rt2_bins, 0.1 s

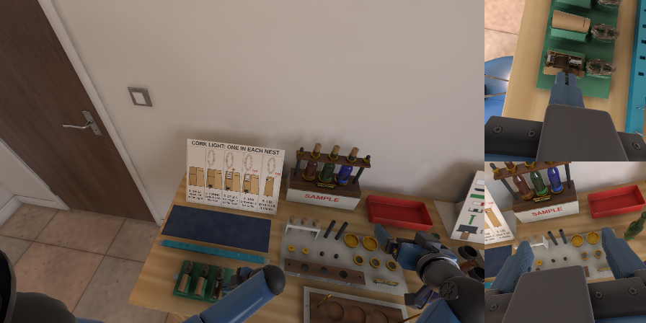R 453 -329 383, 82 0 -57, 0 -100 0, 94. L 336 108 56, -1 62 -78, 100 1 0, 2. Base. Camera 110 13 946, 67 12 -73, 18 -98 0

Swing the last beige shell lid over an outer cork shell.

0 128 128 128 128 128 128 0 128 128 127 135 127 128 239 128 128 128
